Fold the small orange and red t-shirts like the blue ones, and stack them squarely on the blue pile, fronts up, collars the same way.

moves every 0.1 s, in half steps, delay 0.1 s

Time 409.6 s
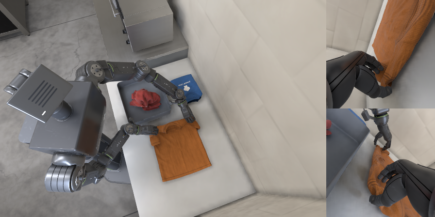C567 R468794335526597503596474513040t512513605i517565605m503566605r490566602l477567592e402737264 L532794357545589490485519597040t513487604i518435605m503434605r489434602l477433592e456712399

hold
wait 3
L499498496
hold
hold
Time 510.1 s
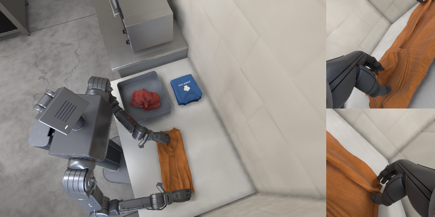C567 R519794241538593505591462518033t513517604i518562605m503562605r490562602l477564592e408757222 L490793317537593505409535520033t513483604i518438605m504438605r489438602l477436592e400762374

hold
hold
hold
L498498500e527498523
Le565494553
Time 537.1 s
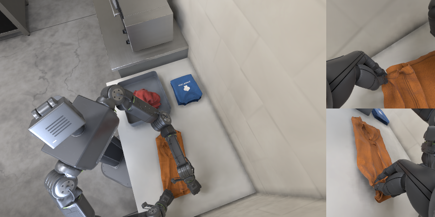C567 R492785238502600503554497584000t514538604i519549606m503540605r489538602l477540591e408743201 L529785246500600500442500582000t513467604i519457606m503460605r490462602l477460592e486740334

R491432547495500503500e524472479 L489434545
R490434549e528460472 L489434547
R490436551i497471484e529462476 L490436551498500501500
R489438553e529466482 L489436553496500499500
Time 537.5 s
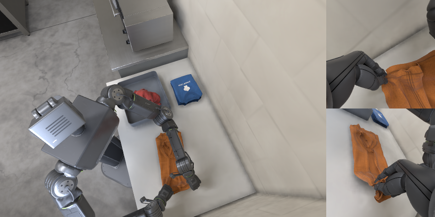C567 R490775244500600500554500584000t514538604i519549606m503540605r489538602l477540591e411739198 L528776252500600500442500582000t513467604i519457606m503460605r490462602l477460592e488739342

R487438554e530466485 L488438557
R486440558e533472492 L488440559494500499500
R487444561e537470493 L487444563
R486450567e540472497 L486450567494500501500
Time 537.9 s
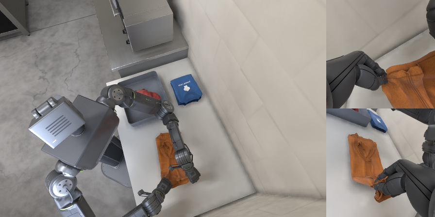C567 R489766253500600500554500584000t514538604i519549606m503540605r489538602l477540591e415734195 L526766261501600498442503582000t513467604i519457606m503460605r490462602l477460592e490737351

R485456570e544468498 L487456571e510472579
R484460572500498500500e547470503 L486462575494500501500e508468584
R484466574500496500500e547478509 L485466577
R483470576e550480516 L483470578494500501500
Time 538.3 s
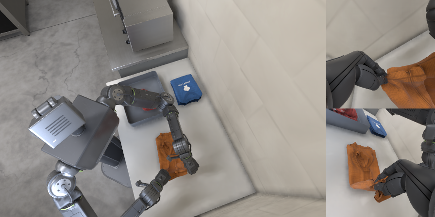C567 R487759263500600500554500584000t514538604i519549606m503540605r489538602l477540591e421729195 L524759271502600495442505581000t513466604i519457606m503460605r490462602l477460592e491735363

R483474576502496500500e551482521 L483474576
R483478578502496500500e550486524 L483480578494500499500
R483484578500496500500e548494530 L485484579
R482492580500494500500e552488533 L484494581494500499500
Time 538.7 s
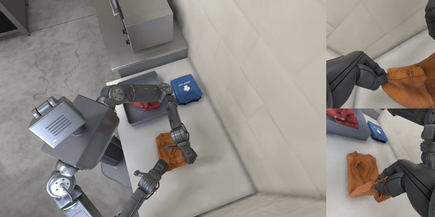C567 R485754275500600500553500585000t514538604i519549606m503540605r489538602l477540591e429726198 L522754283502600491442508581000t513466604i519457606m503460605r490462602l477460592e489731376

R482502580498494500500e553490538 L484500581
R482510580496494499500e549496543 L482512580494500501500e455478582
R483520578496494499500 L483518578e452478579
R484526574496494499500 L483526576496502499500
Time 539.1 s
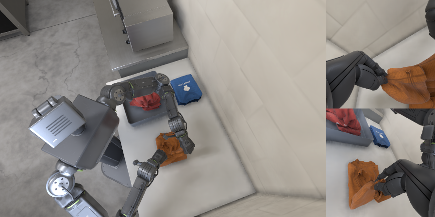C567 R483754287500600499550501587000t514538604i518549606m503540605r489538602l477540591e437725203 L520754295503599489442511581000t513466604i519457606m503460605r490462602l477460592e483727389

R482532572496492499500 L484530572496502499500
R483536570494492499500 L485536570496500499500
R483540568494492499500 L485540568494500499500
R484544566494492499500e525516556 L484546566
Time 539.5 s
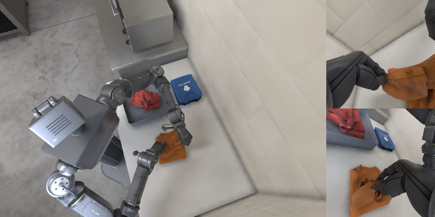C567 R480759299500600496547503588000t514538604i518549606m503540605r489538602l477540591e442728212 L518759307503599486443513581000t513466604i519457606m503460605r490462602l477460592e476722401

R485548562494492499500e529502548 L484550564494500499500
R486554558494492499500e528500546 L486554558
R487558552496492499500 L487558554494500499500
R488562549496492499500 L488562551
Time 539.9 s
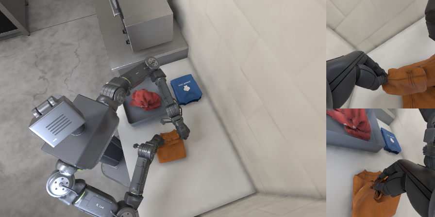C567 R478766309501600493543506590000t514539604i518549606m503539605r489538602l477540591e446730220 L516766317504598483443516580000t513466604i519457606m503460605r490462602l477460592e470715410

R489564547496492499500 L488564549494500499500
R489566545494494499500 L489566545494500499500
R490566543494494499500e492534551 L488568542494500501500
R490568539494494499500e488536551 L490570541494500499500
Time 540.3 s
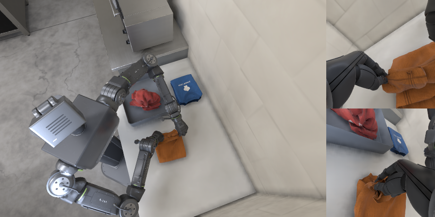C567 R477778317502599490539509592000t514539604i518549606m503539605r489538602l477540591e447734229 L514778325504598479443519580000t513466604i519457606m503460605r490462602l477460592e466711413

R489568534494494499500e489532547 L491570537492500498500
R491560529 L491560529
R493548521 L492548523496498499500
R495530513498498500500 L495530513498498500500
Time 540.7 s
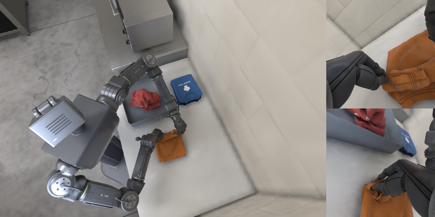C567 R476787322502599487536511592000t514539604i518549606m503539605r489538602l477540591e446738234 L514787330505597476443522579000t513466604i519457606m503460605r490462602l477460592e465712413

hold
hold
hold
hold
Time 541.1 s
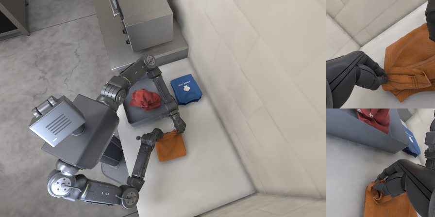C567 R476791324502599486536512593000t514539604i518549606m503539605r489538602l477540591e445739237 L513791332505597475443523578000t513466604i519457606m503460605r490462602l477460592e464713413

hold
hold
R497500497 L495498497
R497500495 L495498495
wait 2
L497496497
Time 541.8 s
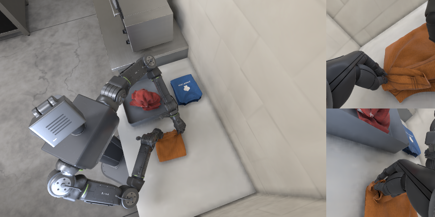C567 R476791323502599486536512593000t514539604i518549606m503539605r489538602l477540591e445739236 L513791331505597475442523578000t513466604i519457606m503460605r490462602l477460592e464714413

hold
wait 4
R498502500t507541466i497472484m502488492r500500501l500501501 L496502499t507458467i495530481l500499500
R498504500t503529481i498481491m501496496r499506501l498506501 L496504499t504469481i497519490m501504496r499494501l498494501
R498506500t500501497i499499498m500511500r499515501l498515501 L496506499t500495496i499499498m500489500r499487501l498483501
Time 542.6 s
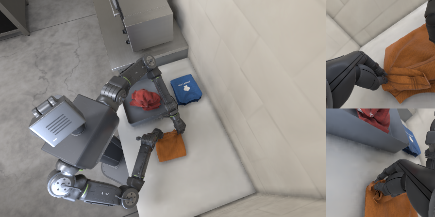C567 R476791323502599486536512593000t514539604i519549606m503540604r489540602l476541592e445739236 L513791331505597475443523578000t513466604i519456606m503460605r489461602l476459592e464714413

R498506500t498481501i499510500m500516501r499521501l500521500 L498506500t499514501i499484500m500485500r500480500l500480500
Rt498477501i499510499m500520501r500515500l501513500 Lt499519502i499482500m500482501r500486500
Rt497476501i499510499m501518501r501509499l501508499 Lt500520502i499485499m501486501r501491499l501494499
R496498499t499491500i500505500m501513500l501504499 L496498499t500508500i500496499m500494500r501495500l501497499
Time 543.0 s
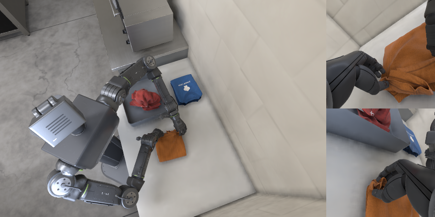C567 R476792323502599486536512593023t513522604i518559605m503557605r488558603l476559592e445740237 L513792331505597475443523578024t512478604i518441606m503443605r489443603l476440592e464715413

R496496499t500499500i500501500m500503500 L496494499t500501500m500499500
Ri500498500m500497500l501501500 Lm500501500
Ri500498500
hold
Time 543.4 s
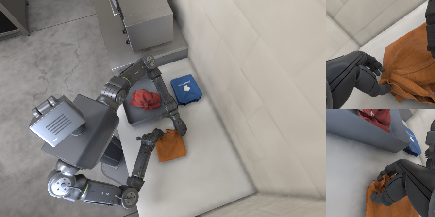C567 R476792323502599486536512593030t513518604i517560605m504561605r489561602l477562592e445740237 L513792331505597475443523578030t513482604i518439605m503440605r490439602l477438592e464714413

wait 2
R498490500 L498490500500502500500
R496480501 L498480501502504499500
R493464502 L499464504504504499500
R491454504 L499454506508504500500
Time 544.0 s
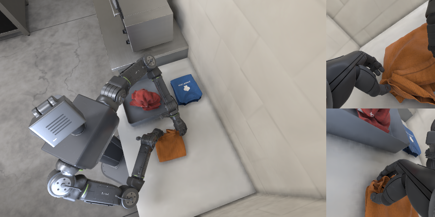C567 R476791324502599486536512593030t513518604i518560605m504561605r489561602l477562592e445739236 L513791332505597475443523579030t513482604i518440605m503440605r490439602l477438592e465713413

R489446503502502499500 L499444506510506500500
R490444500502504499500 L499442506512508501500
R489442493504506499500 L499442506514508501500
R488442489504508499500 L501442506514508501500
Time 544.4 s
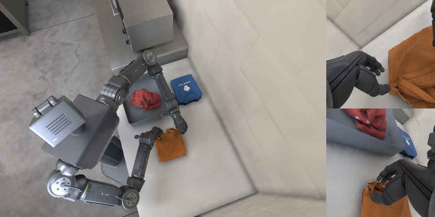C567 R474783324502599487536511592030t513518604i518560605m504561605r489561602l477562592e447738236 L513783333504598480446519582030t513482604i518440605m503440605r490439602l477438592e466706415

R485444484506510499500 L499444506514508501500
R482448481506510499500 L499446504514508501500
R481456483506508501500e504486476 L499454504512508501500
R485464486504506501500e509480480 L500464502510506500500
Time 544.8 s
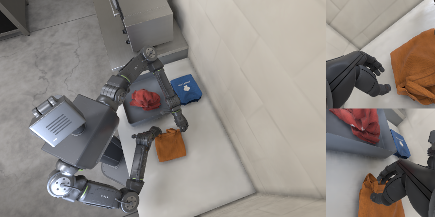C567 R473775322502599490541508591030t513518604i518560605m504561605r489561602l477562592e447736233 L514775334503599487449512585030t513482604i518440605m503440605r490439602l477438592e467699416

R490478489e510482486 L498478501
Re506488493
R497496497500502500500 L496494499
hold
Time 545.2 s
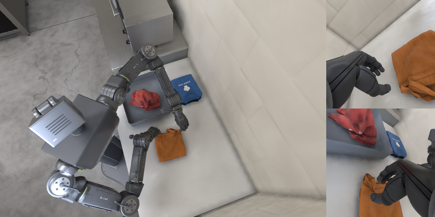C567 R471770320502600491543507590030t513518604i518560605m504561605r489561602l477562592e448734230 L514770335502600491451509587030t513482604i518440605m503440605r490439602l477438592e468696416

hold
hold
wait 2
R502504484502498500500t500499500i500501500m500501500r500501500l500502500 L500504484502500500500t500501500i500499500m500499500r500499500l500498500
R509508465 L505510464
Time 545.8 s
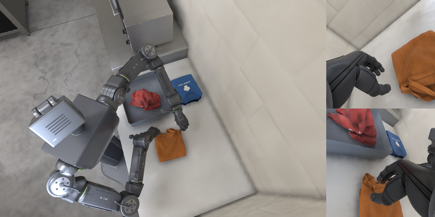C567 R471771320502600491544507590030t513518604i518560605m504561605r489561602l477562592e448734230 L514770334502600491451508587030t513482604i518439605m503439605r490439602l477438592e468697416

R519516439506496501500l500501500 L509518436504500501500
R526524418506494501500i500501500 L513522413506500501500
R532528403508492502500 L515526399508500500500
R535530397508492502500 L516528393508500500500
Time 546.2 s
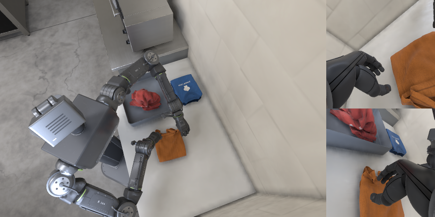C567 R475774310501600494541505591032t513517604i518561605m504562605r489562602l477564592e443733220 L516774324501600494451505587031t512483604i518439605m503439605r490438603l477436592e471712410

R536530396508492502500 L515528390508500500500
R535530399508492502500 L514528392508500500500
R530526413506494501500 L513524406
R523520430506494499500 L510518426506500499500
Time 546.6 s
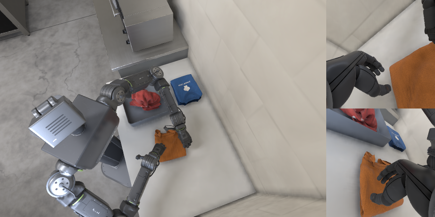C567 R480778296500600498537502593032t513517604i518562605m504562605r489562602l477564592e439730210 L518778309500600498451502587032t512483604i518439605m503439605r490438603l477436592e475725399

R515512456 L505510454
R506506477
R500502492500500500500
hold
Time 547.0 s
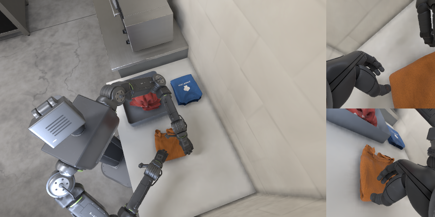C567 R483780289500600500535499594032t513517604i518562605m504562605r489562602l477564592e436729205 L520780302500600500451500587032t513483604i518439605m503439605r490438603l477436592e478732390

hold
hold
hold
L498500500
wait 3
R498506500t500499500i500501500m500501500r500501500l500501500 L498506500500502500500t500501500i500499500m500499500r500499500l500499500
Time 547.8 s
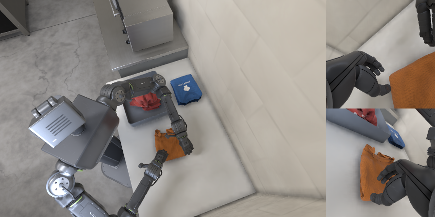C567 R483780289500600500536500593032t513517604i518562605m504562605r489562602l477564592e435729205 L520780302500600500451500587032t513483604i518439605m503439605r490438602l477436592e478732390

R498516500500498500500 L499516498
R499530498500496500500 L499528496500504500500
R499540498500494500500 L499540496500506500500
R499548498500494500500 L499546494500506500500
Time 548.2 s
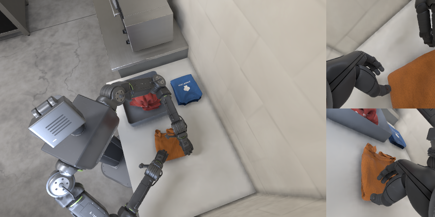C567 R483783289500600500534500594034t512516604i518563605m504563605r489563602l477564592e435729205 L520783302500600500452500588033t512483604i518438605m503438605r490437603l477435592e478733390

R499550498500494500500 L499548494500506500500
R499552498500494500500 L499550494500506500500
R500550498500494500500 L499548494500506500500
R499544498500494500500 L499542494500506498500
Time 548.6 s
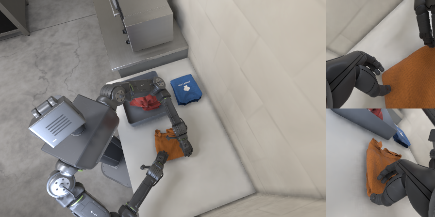C567 R483792289500600500531500595034t512516604i518563605m504563605r489563602l477564592e435732208 L520792300500600500456500590033t512483604i518438605m503438605r490437603l477435592e477736387

R499534498 L499534496
R499520498
hold
hold
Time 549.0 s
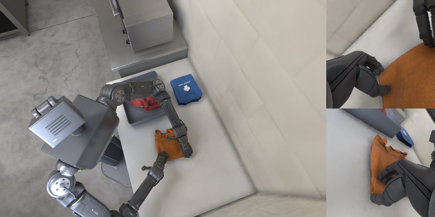C567 R483796288500600500529500596034t512516604i518562605m504562605r489563602l477564592e434734209 L520796300500600500457500590033t512484604i518438605m503438605r490437603l477435592e477737385

hold
Rm499500501
Rm499501501r501500500 Lm500501500r500501500l500501500
Rt500504500i500496500m500496500r500495500l500495500 Lt501495500i500504500m500505500r500506500l500505500
Rm500495500
Rt500504500i500496500r500495500l500495500 Li500504500m500505500r500506500l500505500
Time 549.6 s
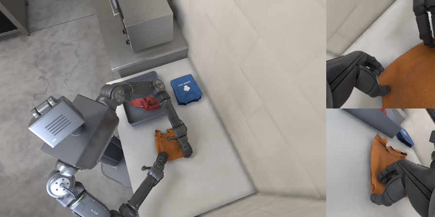C567 R483796288500600500529500596030t513518604i517561605m503560605r489560602l477562592e434734209 L520796300500600500457500590030t512483604i518440605m503440605r490441603l477438592e477737385

Rt500503500i500496500m500496500r500495500l500495500 Lt500495500i500504500m500505500r500506500l500505500
R499502498t500503500i500496500m500496500r500495500l500495500 Li500504500m500505500r500506500l500505500
Rt500503500i500496500m500496500r500495500l500494500 Lt500495500i500504500m500505500r500506500l500505500
Rt500504500i500495500m500496500r500495500l500494500 Lt500494500i500505500m500505500r500506500l500505500
